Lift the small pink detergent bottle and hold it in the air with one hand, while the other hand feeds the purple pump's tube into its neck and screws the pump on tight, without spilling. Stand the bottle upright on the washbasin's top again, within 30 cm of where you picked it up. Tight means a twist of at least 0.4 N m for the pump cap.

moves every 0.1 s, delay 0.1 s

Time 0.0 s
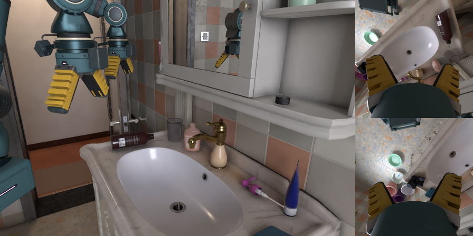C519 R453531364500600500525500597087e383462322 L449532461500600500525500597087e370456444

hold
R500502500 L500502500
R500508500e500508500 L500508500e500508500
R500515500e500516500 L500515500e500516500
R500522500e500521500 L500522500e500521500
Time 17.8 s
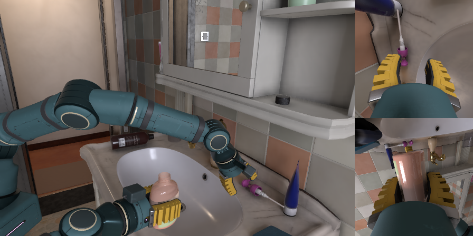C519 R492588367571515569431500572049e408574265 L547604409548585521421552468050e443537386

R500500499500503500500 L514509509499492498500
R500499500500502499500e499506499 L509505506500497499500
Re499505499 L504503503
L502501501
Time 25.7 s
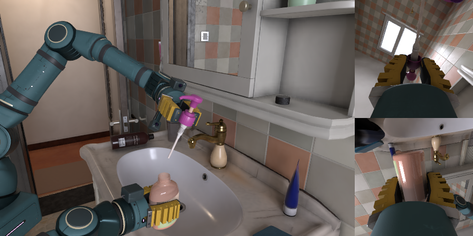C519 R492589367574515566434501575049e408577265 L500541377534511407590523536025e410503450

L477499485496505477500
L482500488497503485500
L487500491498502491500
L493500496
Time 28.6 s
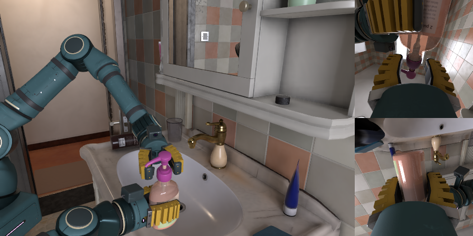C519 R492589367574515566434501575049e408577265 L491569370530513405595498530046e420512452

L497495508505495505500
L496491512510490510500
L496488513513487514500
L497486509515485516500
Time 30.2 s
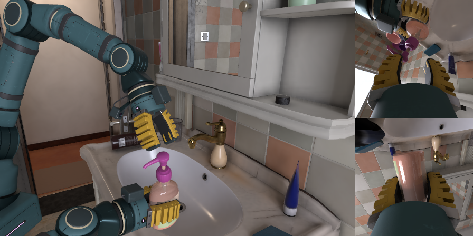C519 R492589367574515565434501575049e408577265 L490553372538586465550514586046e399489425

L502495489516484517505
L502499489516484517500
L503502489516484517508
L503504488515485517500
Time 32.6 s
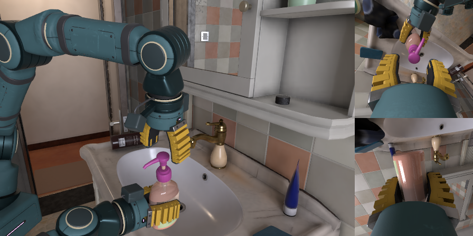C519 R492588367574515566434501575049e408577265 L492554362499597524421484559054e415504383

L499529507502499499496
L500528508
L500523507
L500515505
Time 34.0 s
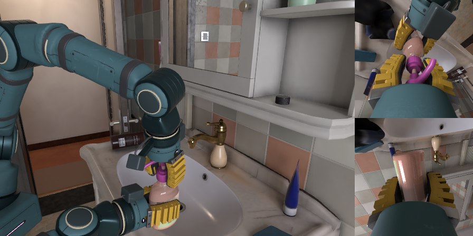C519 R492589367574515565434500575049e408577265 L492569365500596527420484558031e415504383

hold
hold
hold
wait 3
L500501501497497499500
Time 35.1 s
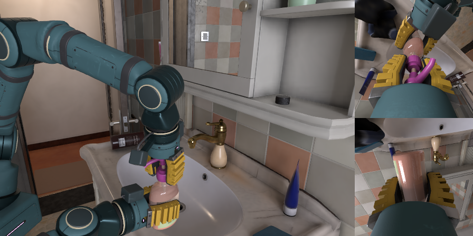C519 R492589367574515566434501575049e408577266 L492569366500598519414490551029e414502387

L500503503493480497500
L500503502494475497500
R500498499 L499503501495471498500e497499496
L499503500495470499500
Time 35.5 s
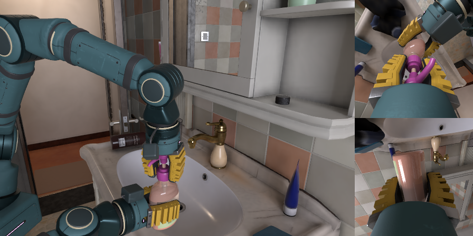C519 R492589367574515566433501575049e408577266 L492569367500599510404497528029e414501388

L499503500495470498500
R500499500500501501500 L499502501496469498500
L499502501496469498500
L499503500497469499500
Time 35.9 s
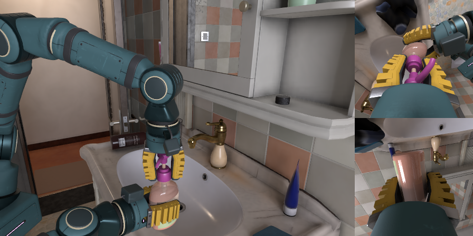C519 R492589367574515566434501575049e408577265 L492570367500600502402501480029e412500386

L500504500498470499500
L500505499499474500500
L500505499500478500500
R500498500 L499504499500485500500
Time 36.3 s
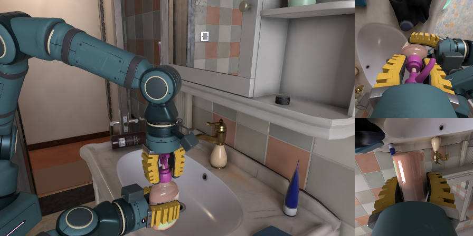C519 R492589367574515565434500575049e408577265 L492571367501600500417501444029e411501384

L499503500500492500500
L499503500
hold
hold
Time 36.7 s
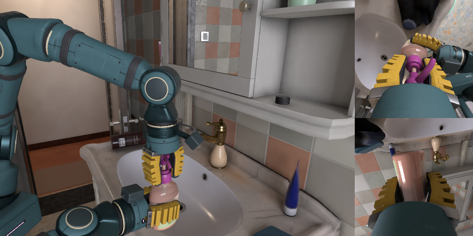C519 R492589367574515565434500575049e408577265 L492571367501600500424501436029e411501383

L499504500500506502500
L499506500500514503500
L500506501500525502500
L500505500499535501500
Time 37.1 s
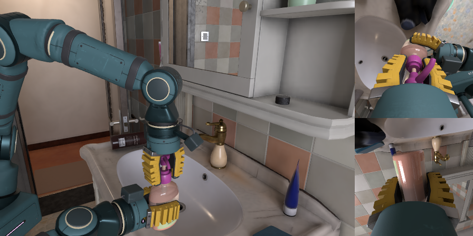C519 R492589367575515565434500575049e408577266 L492572367499600500416499446029e412501385

L499504500499545500500
L499503500499551500500
L499503500499554500500
L500503500499554500500
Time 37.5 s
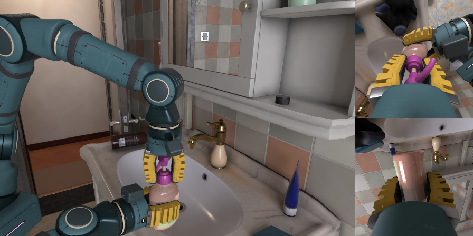C519 R492589367574515565434501575049e408577266 L492572367499600499400499509029e414500391

L500503500499554500500
L500502500499554500500
L500502500499554500500
L500502500499555500500
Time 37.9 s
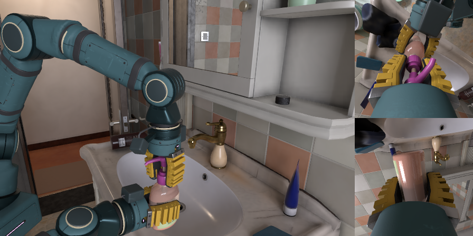C519 R492589367574515565434500575049e408577266 L492572367499600499435500576029e417500397

L500502500499555500500
L500503500499555500500
L500503500499556500500
L500502499499555499500
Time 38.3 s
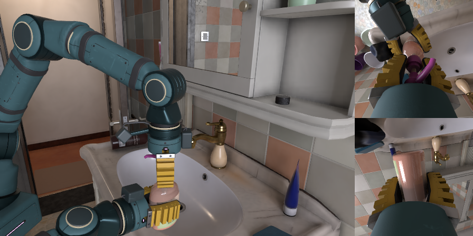C519 R492589367574515565434500575049e408577266 L492572367498600499508501600029e419501403

L500502499499555499500
L499502499499554500500
L500502500499555500500
L500502499499555500500
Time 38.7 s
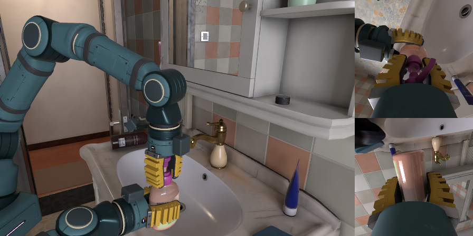C519 R492589367574515565434500575049e408577265 L492572367498600500576502565029e421502407

L500502499499555499500
L499502499499555499500
L499502499499555500500e504503507
L499502499499556500500
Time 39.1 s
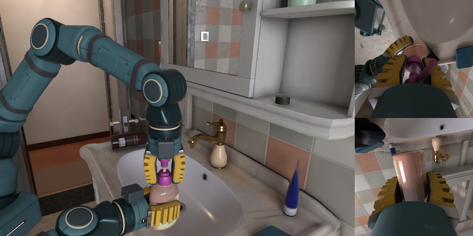C519 R492589367574515565434500575049e408577265 L492572367499600500600501502029e423503410

L500502499499555500500
L499502499499555500500
L499502499499555500500
L499502499499555500500
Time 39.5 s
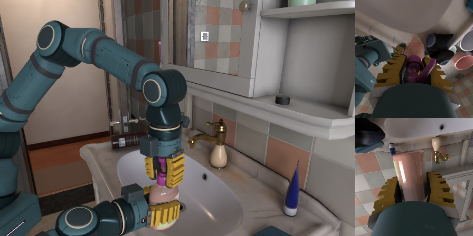C519 R492589367574515565434500575049e408577265 L492572367499600500572501430029e424505414

L499502499499554500500
L499502500499552500500
L499502500499538500500
L500501500499522500500
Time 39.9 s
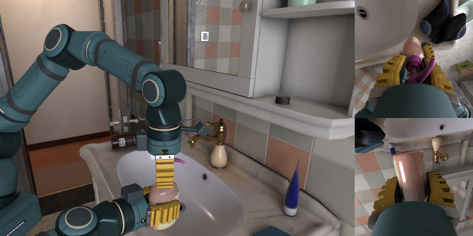C519 R492589367574515565434500575049e408577265 L492573367499600500502500400029e426507418

L500501499500510501500
hold
L499501499500501500500
hold
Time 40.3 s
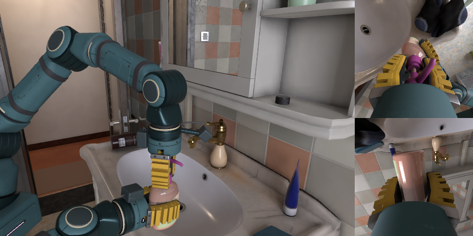C519 R492589367574515565434500575049e408577265 L492573367499600500482500402029e427508418

hold
L499501500500501500523
hold
hold
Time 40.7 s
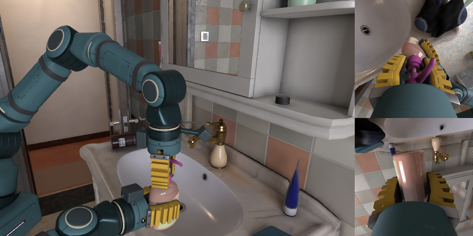C519 R492589367574515565434501575049e408577265 L492573367499600500482500402029e427507419

hold
hold
L500501500
R501500497500500500490 L501499503
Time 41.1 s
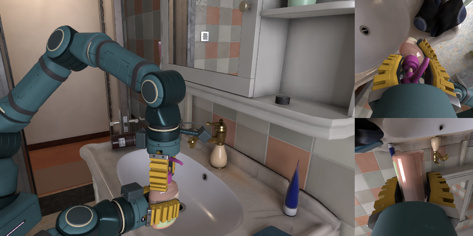C519 R492588368574515565434501575049e408576266 L492573367499600499481499402047e427508419

R500500499500500500490 L500491500
R500500499500500500490 L500481500500500500500
R499500500 L500471500
L501467500
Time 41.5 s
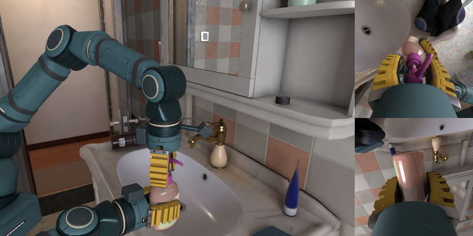C519 R492589367574515565434501575049e408576265 L492568367499600500482499402048e426506418

L501470500
L501476501500498500500
L500487500501489500500
L500496500501477500500
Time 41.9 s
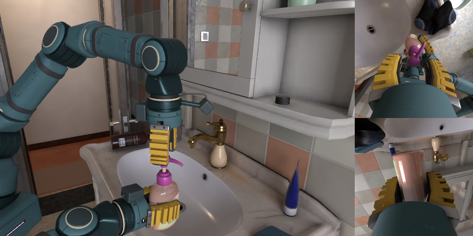C519 R492589367574515565434501575049e408576265 L492557367499600499483499402048e425505418

L500500500501463500500
L500500500500452500500
L499500500500447500500
L500500500501445500500
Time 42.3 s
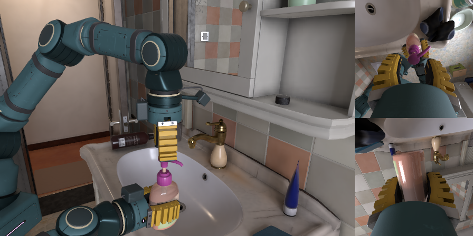C519 R492589367574515565434501575049e408576265 L492556367499600500540500408048e423503415

R500499500 L500500500501445501500
L500500499500447500500
L500500500501446500500
L500500500501446500500
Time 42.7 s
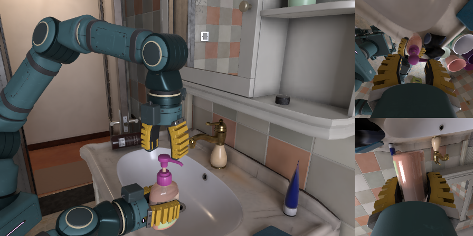C519 R492589367574515565434501575049e408576265 L492556367499600500590501456048e421502413

L500500500501446500500
L500500500501445500500
L499500500500446500500
L500500500500446500500
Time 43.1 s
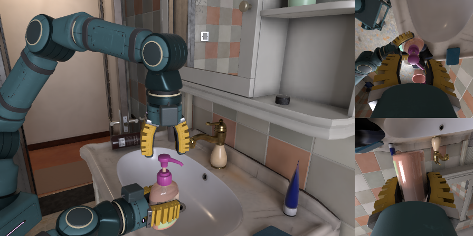C519 R492589367574515565434501575049e408576265 L492556367499600500591501542048e419501409

L500500500501446500500
L500500500501446501500
L500500500501446500500
L500500500501446500500
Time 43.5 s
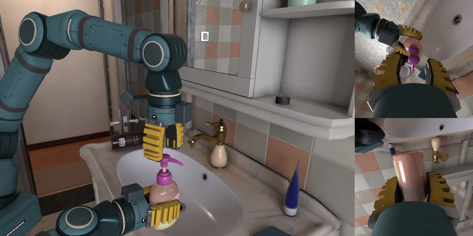C519 R492589367574515565434501575049e408576265 L492556367498600500533501594048e418500405

L499500500500447500500
L500499500500446500500
L500499501501445500500e494498487
L500500500501446500500
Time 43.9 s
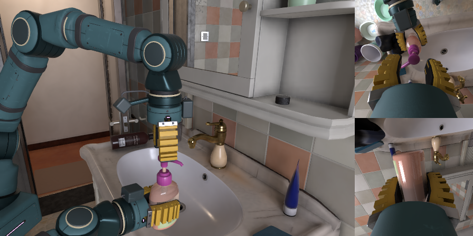C519 R492589367574515565434501575049e408576265 L492556367499600499457500590048e416499401

L499500499501445500500
L500500500501445500500
L500500500501445500500
L500500500500447500500
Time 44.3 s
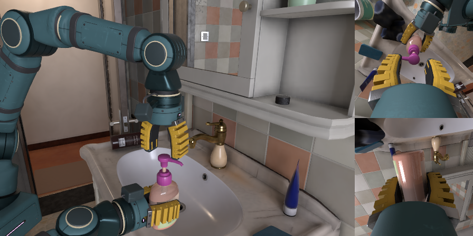C519 R492589367574515565434501575049e408576265 L492556367499600500409499541048e414499397

L499500500500445500500
L500500500501446500500
L500500500501447500500
L500500500501449500500
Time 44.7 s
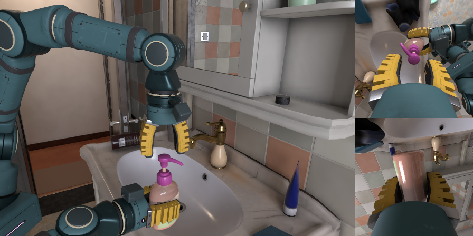C519 R492589367574515565434501575049e408576265 L492556367499600500407499464048e412499392

L500500500501464500500
L500500500500483500500
L500500500500494500500
hold
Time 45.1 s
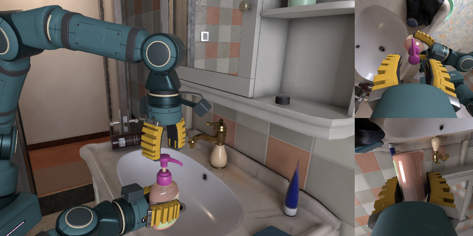C519 R492589367574515565434501575049e408576265 L492556367499600500438499421048e411499388

L499500500500500500500
hold
L500501500500500500497
L500509500
L500519500
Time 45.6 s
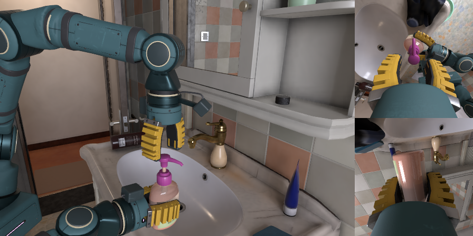C519 R492589367574515565434501575049e408576265 L492556367499600500439499421048e411499388

L500529500
L500534500
L499530500
L499521500
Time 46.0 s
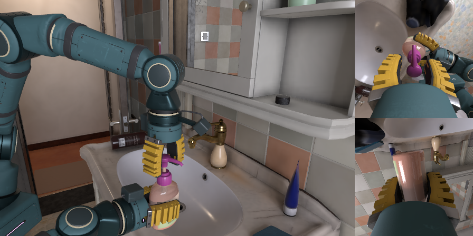C519 R492589367574515565434501575049e408576265 L492569367499600500439499421047e413501386

L499511500
hold
hold
L500499500500500500460
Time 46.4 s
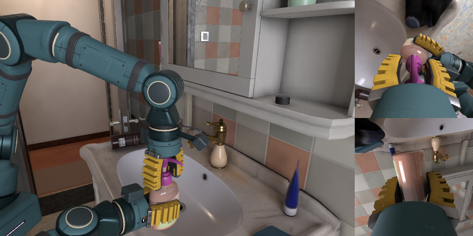C519 R492589367574515565434501575049e408576265 L492573367499600500439499421047e413501386

L500499500500500500460
L500500500500500500460
hold
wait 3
L500500500500500500465
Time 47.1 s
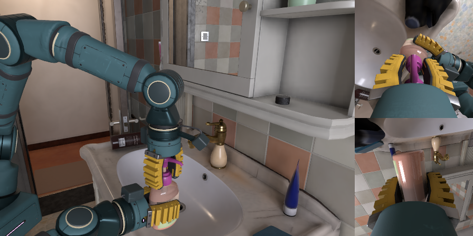C519 R492589367574515565434501575049e408576265 L492573367499600500439499421029e413501386

hold
hold
L500501500500502500500
L500501500500511500500
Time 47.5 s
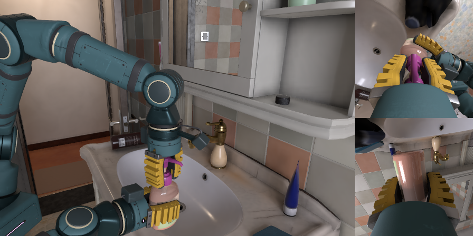C519 R492589367574515565434501575049e408576265 L492573367499600500438499422027e413501386

L500501500500522500500
L500501500500536500500
L500501500499547500500
L500501500499553500500
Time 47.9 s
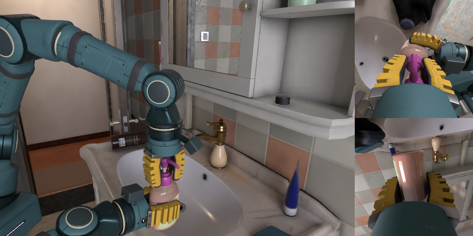C519 R492589367574515565434500575049e408576265 L492573367499600500413499450027e414501388

L500501501499554500500
L500501500499552500500
L500501500499552500500
L500501500499553500500
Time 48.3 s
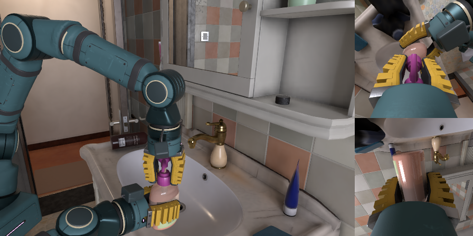C519 R492589367574515565434500575049e408576265 L492573367499600500403499524027e416500395

L500501500499553500500
L500501500499553500500
L500501500500554500500
L500501500500553500500
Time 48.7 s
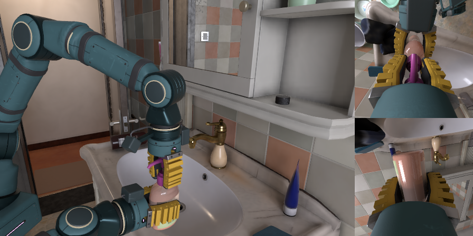C519 R492589367574515565434500575049e408576265 L492573367499600500457500590027e419501401

L499501500499552500500
L499501500499553501500
L500501500500552501500
L500501500500553500500
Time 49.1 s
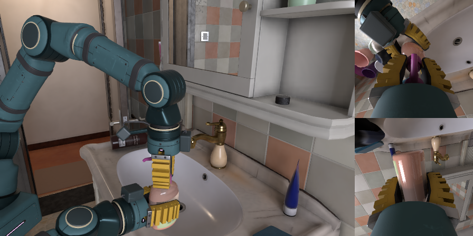C519 R492589367574515565434500575049e408576265 L492573367499600500531501595027e421502406

L500502500499552500500
L500501501499553500500
L500501500500552500500
L500501500500550500500
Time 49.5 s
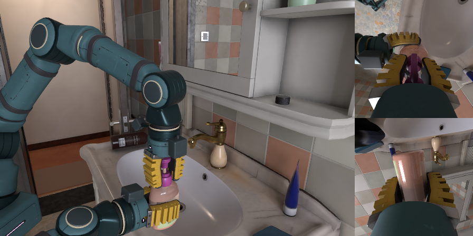C519 R492589367574515565434500575049e408576265 L492573367499600499583501556027e422503410

L499501500500548500500
L500501501500543500500
L500501500500540500500
R500499500501499500490 L500501500500528500500
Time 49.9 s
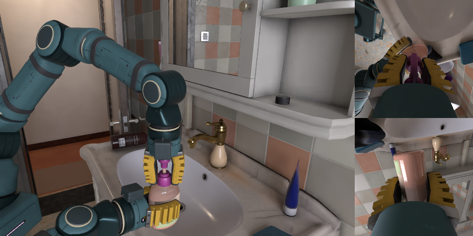C519 R492589367575515564435501576049e408577266 L492573367499600500599501488027e424505414

R500500500501498500460 L499501500500519500500
R499500500500498500490 L499501500
R500500499500498500490 L499501500500505501500
R500499500500497500490
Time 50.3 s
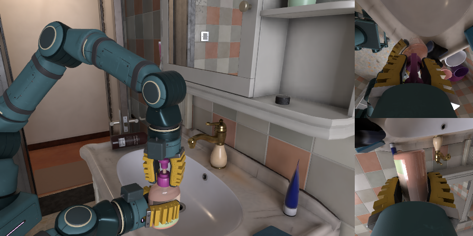C519 R492589367576515564436501577048e408577266 L492573367499600500596501473027e425505414

hold
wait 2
R500500500500498500500
hold
hold
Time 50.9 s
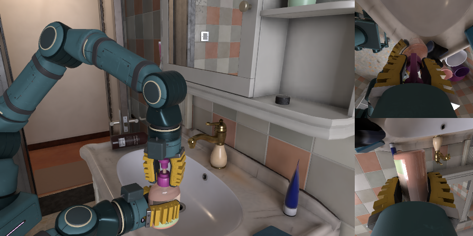C519 R492589367576515564435501576048e408577266 L492573367499600500596501473027e425505414

R500499500
hold
hold
L500500500500502500528
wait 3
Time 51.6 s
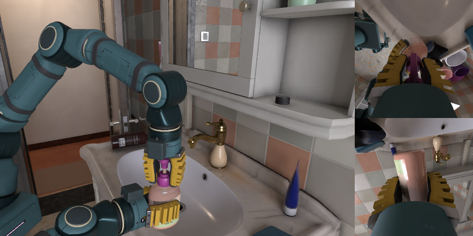C519 R492589367576515564435501576048e408577266 L492573367499600499596501473027e425505414

hold
hold
hold
hold
